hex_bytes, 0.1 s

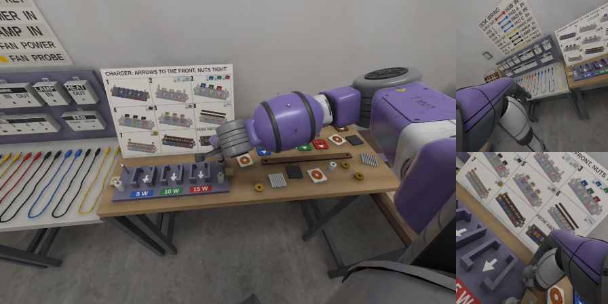R -29 455 363, 1 100 1, -29 -1 96, 6, tips 15 31 124, 16 60 126, 6 44 63, -10 42 56. L -389 124 -134, 0 100 0, 53 0 -85, 96, tips 15 12 123, 21 -106 124, 4 -106 125, -13 -107 122. Base. Head -32 49. Camera 501, 0 75 66, 100 0 0

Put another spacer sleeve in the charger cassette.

8018007F3800800800FFF7E77B381A7F384081A800800800800800800800800800800800800000800800800800800800800800800800800800800800800800800
